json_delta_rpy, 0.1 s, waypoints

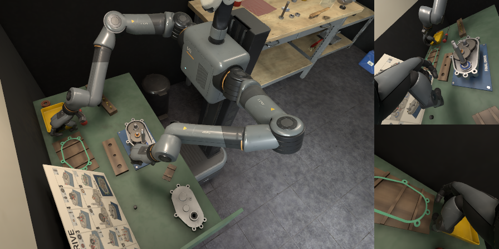R 731 -124 874, 0 0 -100, 99 -15 0, 15, tips 17 24 108, 26 68 109, 6 44 75, -13 40 66. L 497 220 979, 0 0 -100, -64 77 0, 14, tips 17 -25 107, 26 -68 109, 6 -44 75, -13 -40 67. Base. Camera 627 600 1807, -37 -44 -82, -85 52 10

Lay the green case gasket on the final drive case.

{"right": {"position": {"x": -0.1, "y": 0.2, "z": -14.8}, "rotation": {"roll": 0.1, "pitch": -0.1, "yaw": 0.0}, "thumb": {"thumb_x": 0.1, "thumb_y": -0.2, "thumb_z": 0.0}, "index": {"index_x": -0.5, "index_y": -0.5, "index_z": -0.2}, "middle": {"middle_x": 0.0, "middle_y": 0.0, "middle_z": 0.1}, "ring": {"ring_x": 0.0, "ring_y": 0.0, "ring_z": -1.5}}, "left": {"position": {"x": -0.9, "y": 0.3, "z": -0.3}, "rotation": {"roll": 0.0, "pitch": 0.0, "yaw": -0.1}, "thumb": {"thumb_x": 0.1, "thumb_y": -0.1, "thumb_z": 0.0}, "index": {"index_x": 0.3, "index_y": 0.0, "index_z": 0.0}, "middle": {"middle_x": 0.0, "middle_y": 0.0, "middle_z": 0.1}, "ring": {"ring_x": -0.1, "ring_y": -0.1, "ring_z": -0.5}}, "base": {"forward": -0.1, "left": 0.0, "turn_left": 0.0}}
